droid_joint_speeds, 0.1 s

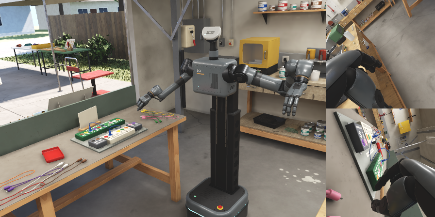R joints -66 35 25 108 -17 15 31, 231 -616 93, 39 -49 -78, 92 24 31, 9, tips 17 29 123, 25 65 125, 6 44 75, -13 40 66. L joints -30 64 65 106 86 -91 -12, 333 635 360, 0 0 -100, -100 0 0, 96, tips 17 13 122, 29 -106 123, 6 -107 125, -18 -107 121. Torso joints 759. Base. Camera 1761 1093 879, -69 -65 -33, -67 74 -6

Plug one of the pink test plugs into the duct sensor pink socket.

[0.04, -0.39, 0.03, -0.30, -0.50, 0.57, -0.52, 0.91, 0.000, 0.000, 0.000, 0.000, 0.000, 0.000, 0.000, 0.000, 0.000, 0.000, 0.000, 0.000, 0.01, 0.02, 0.01, 0.00, 0.01, -0.01, 0.02, 0.00, 0.000, 0.000, 0.000, 0.000, 0.000, 0.000, 0.000, 0.000, 0.000, 0.000, 0.000, 0.000, -0.009, 0.000, 0.000, 0.00]
